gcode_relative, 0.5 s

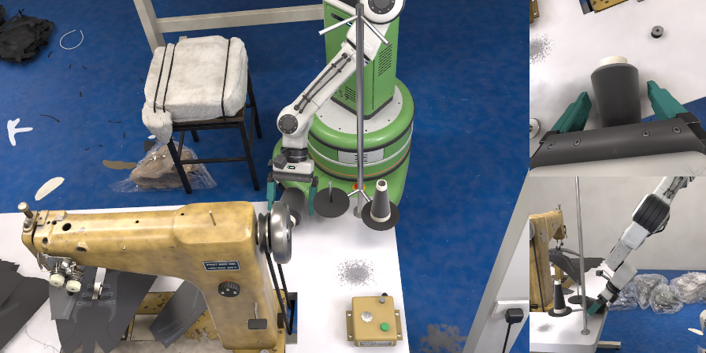R 528 313 28, 54 36 -76, 56 -83 0, 94. Camera 1032 990 1230, -34 -52 -78, -73 67 -13

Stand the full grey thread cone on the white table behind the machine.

G91 G1 X0.6 Y0.2 Z-0.2 A0.0 B0.0 C0.0 S81.9
